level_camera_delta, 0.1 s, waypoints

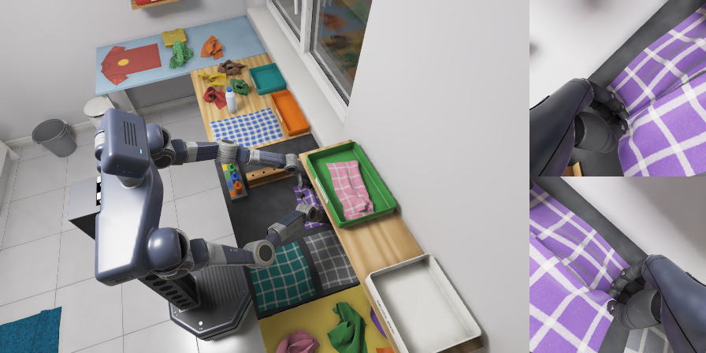R 209 1323 641, 2 100 1, 93 -2 37, 0, tips 17 42 123, 24 57 125, 5 57 124, -10 43 56, -22 42 51. L 159 1321 835, -5 100 -2, -98 -5 -18, 0, tips 19 -47 120, 25 -60 126, 6 -52 122, -11 -43 56, -22 -42 51. Base. Camera 1338, -5 82 57, 100 6 0

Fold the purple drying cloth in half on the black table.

R499492500500500500500t503526486i496486494m500486493r500500500l501499501 L498491500500499498500t500480490i495519493m499509495r500500500l501501501 B500500500
